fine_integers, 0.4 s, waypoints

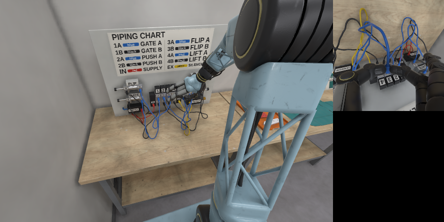R 672 -110 263, 38 33 -86, 2 93 36, 6, tips 0 -17 159, 30 95 177, 0 12 161, -30 94 177. Base. Head -16 40. Camera 22 179 751, 74 -21 -64, -28 -96 0
67176,-10965,26290,1252,27085,5068,609,0,-1723,15855,3034,9454,17660,0,1215,16060,-3034,9385,17657,0,0,0,-2810,6981

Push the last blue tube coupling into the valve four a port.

77019,-11381,15887,1082,27059,5219,0,0,-74,14793,3034,9382,17649,0,-1477,14107,-3034,9352,17663,7,-1,0,-2815,6983
